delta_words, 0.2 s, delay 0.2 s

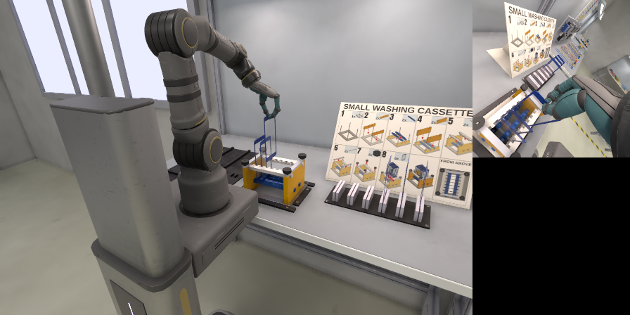R 91 230 850, 0 100 4, 88 2 -47, 0, tips 14 35 103, 18 45 103, 3 43 101. Base. Camera 502, -3 40 92, 100 8 0

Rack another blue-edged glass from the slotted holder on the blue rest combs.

R down 7 tipaway 0t501508498i500495498m500497499 B500500500
